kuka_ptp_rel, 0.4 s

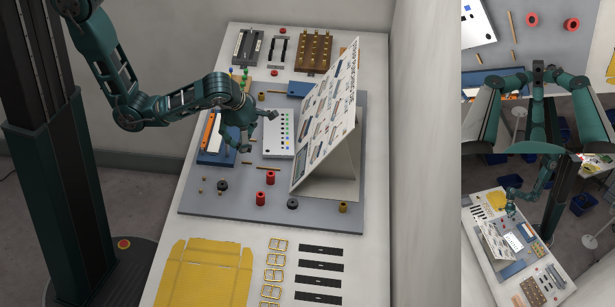R joints -7 11 115 35 -100 133, 439 106 149, 1 1 -100, -37 -93 -1, 14, tips 0 -16 152, 14 8 152, -13 7 151. Torso joints 810. Base. Camera 964 -1134 1358, -30 67 -68, 92 40 -2

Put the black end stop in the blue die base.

PTP_REL {A1 -16.01, A2 -4.30, A3 7.17, A4 -6.47, A5 3.45, A6 11.15}
GRIP(0.1)
